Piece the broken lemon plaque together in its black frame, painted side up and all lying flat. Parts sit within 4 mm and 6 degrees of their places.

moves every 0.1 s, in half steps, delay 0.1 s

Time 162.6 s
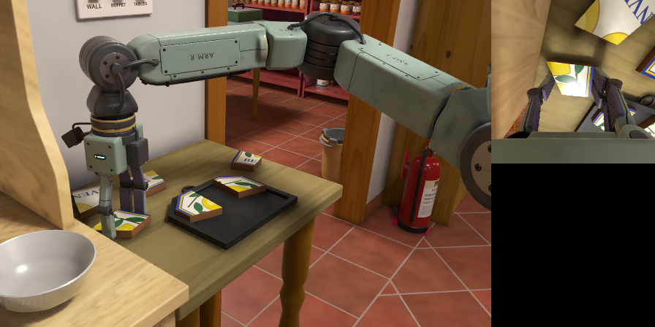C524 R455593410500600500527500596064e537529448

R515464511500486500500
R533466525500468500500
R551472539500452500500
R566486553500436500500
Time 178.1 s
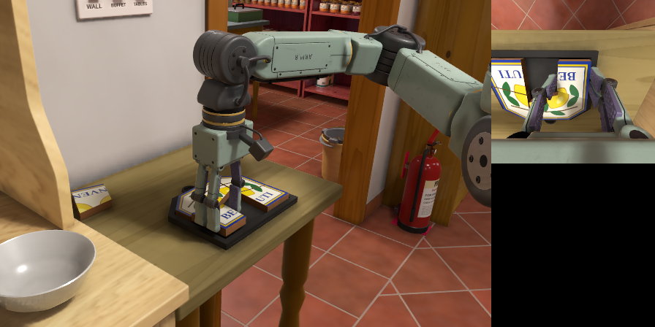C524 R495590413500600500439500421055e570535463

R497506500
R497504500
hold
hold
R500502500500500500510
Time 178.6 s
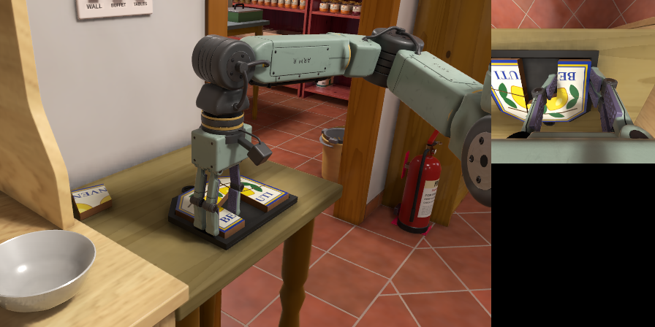C524 R494591413500600500439500421055e569536463

R500502500500500500508
hold
hold
R500496500
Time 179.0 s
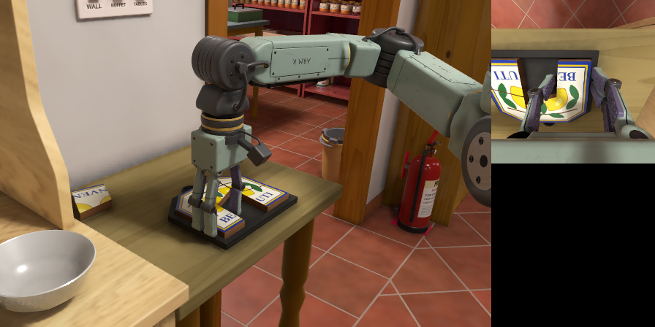C524 R494592412500600500439500421063e569536463

R500490500
R496482501
R488474504500502500500
R470474510500506500508
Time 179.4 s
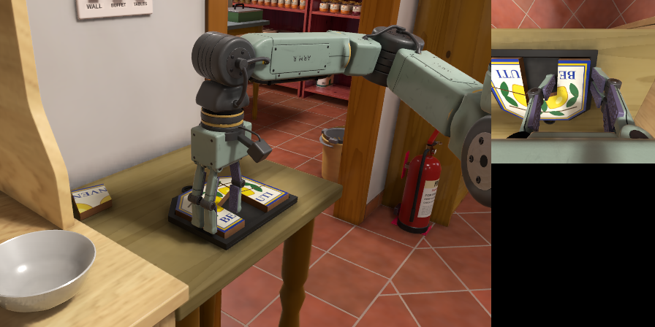C524 R494590413500600500439500421063e569535463

R446480517500512500500
R421488523500518500500
R401496528500520500500
R394500531500522500500
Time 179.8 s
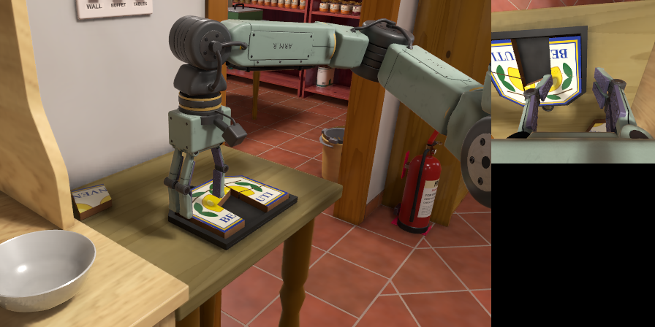C524 R483585416500600500432500426071e562532460

R390502533501522502500
R390502533501522502500
R389504531501522502500
R396508531501522502500
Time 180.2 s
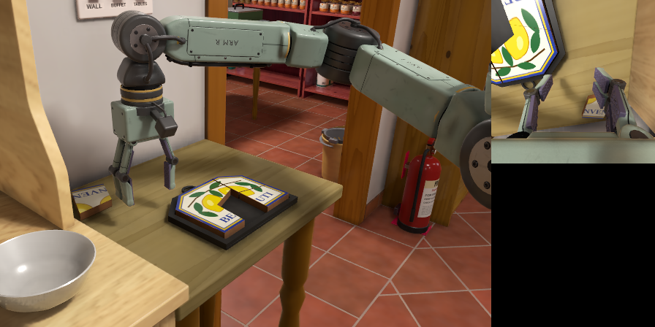C524 R460585423501600499421500438071e544532454

R402510529502520503500
R421510523502516503500
R445508516502512503500
R468506511
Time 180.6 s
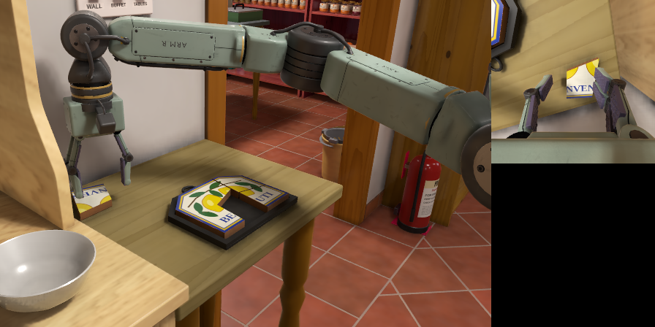C524 R440587429501600499413500450071e529534443

R489504505501502502500
R497500502
hold
R499500498
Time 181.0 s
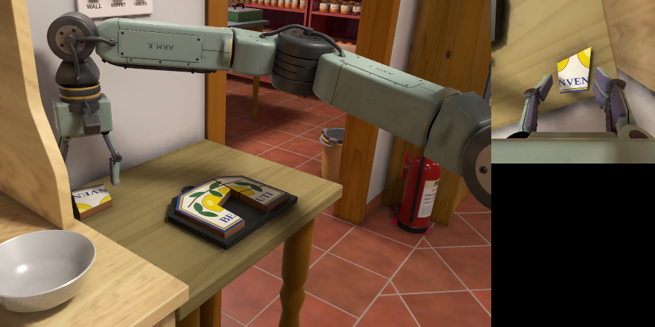C524 R436588431500600500412500453071e526534441

hold
hold
hold
R502500499
hold
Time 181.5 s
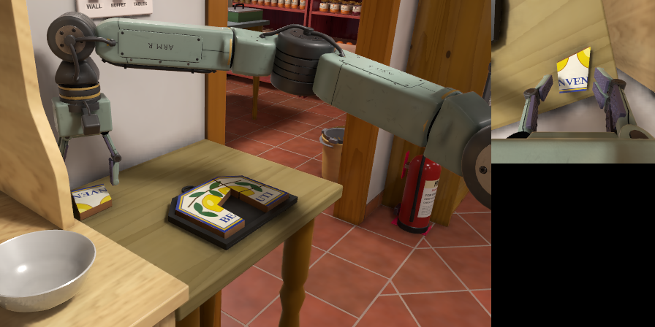C524 R436588431500600500412500453071e526534441

hold
hold
R500508500
R500516500
R500520500
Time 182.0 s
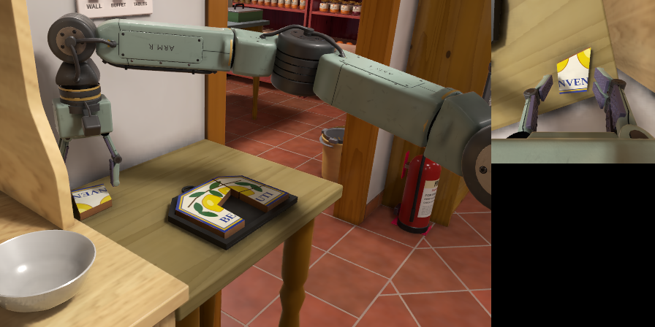C524 R436589431500600500412500453071e526535441

R500518500
R500514500
R500510500500500500460
R500506500500500500460
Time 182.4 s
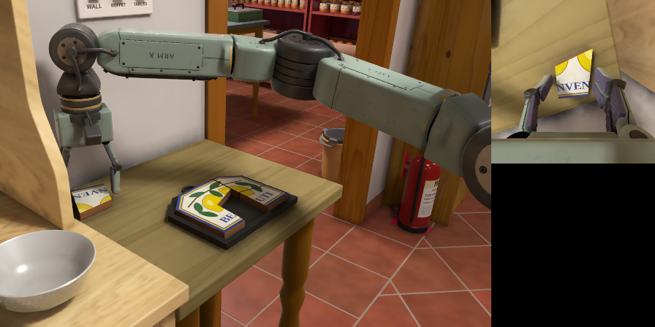C524 R436592431500600500412500453071e526536441

R500502500500500500460
R500500500500500500460
R500500500500500500460
R500500500500500500490
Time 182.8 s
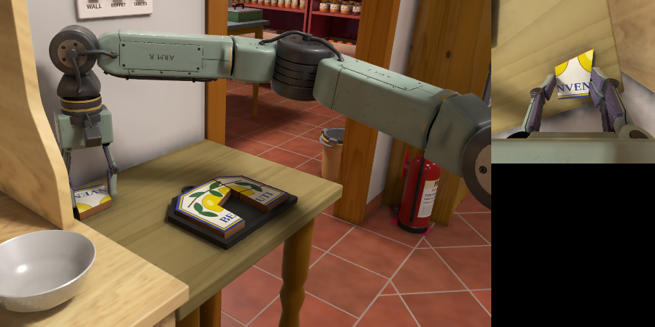C524 R436593430500600500412500453058e526537441

R500500500500500500490
R500500500500500500490
R500498500
R500492500
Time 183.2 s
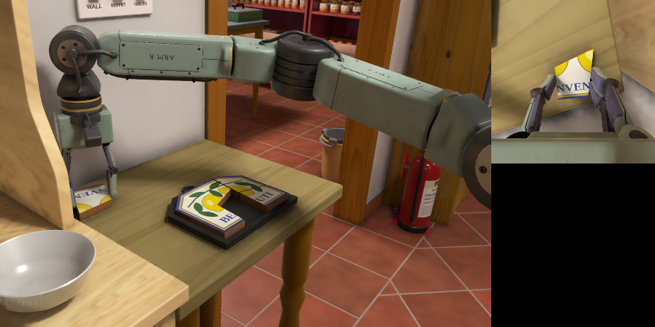C524 R436593430500600500412500453058e526537441

R501482502500502500500
R506470501500508500500
R513464498500516500500
R530464498500536500500
